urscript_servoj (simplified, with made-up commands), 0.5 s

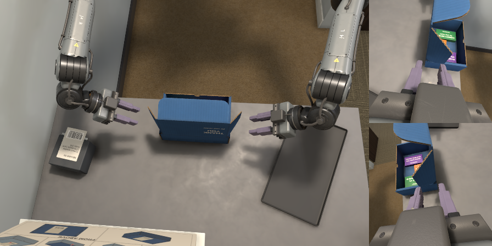R joints 98 24 -122 36 -42 75 42, 690 -209 994, -1 77 -64, 100 2 1, 34. L joints 97 28 -111 47 -48 61 43, 681 175 994, 2 -77 -64, -100 -2 0, 34. Torso joints 349. Base. Camera 1019 52 1903, -33 -10 -94, -13 99 -6
right: servoj([1.7105, 0.4142, -2.1368, 0.6241, -0.7374, 1.3021, 0.7362])
right: rq_move(163)
left: servoj([1.7005, 0.4882, -1.9430, 0.8121, -0.8409, 1.0699, 0.7467])
left: rq_move(162)
set_torso([0.349])
set_base([0.000, 0.000, 0.0000])

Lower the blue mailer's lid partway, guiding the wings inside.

right: servoj([1.6923, 0.3253, -2.0966, 0.5957, -0.7297, 1.2676, 0.7792])
left: servoj([1.6610, 0.4526, -1.8105, 0.8838, -0.8474, 0.9087, 0.8313])
set_base([0.000, 0.000, 0.0001])
